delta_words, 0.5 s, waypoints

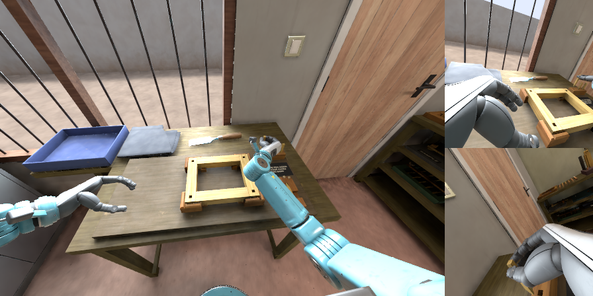R 190 426 516, -13 28 95, 99 0 14, 4, tips 15 38 124, 21 57 125, 4 57 126. L -279 395 220, 81 58 8, 10 0 -99, 56, tips 15 -11 124, 21 -82 126, 4 -82 126. Base. Head -9 43. Camera 575, 0 68 73, 100 0 0

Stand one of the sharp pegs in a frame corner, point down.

R left 117 up 10 near 21 ccw 32 close 4t502522491i499486494m501492497 L right 0t500500500i500500500m500499500 B500500500
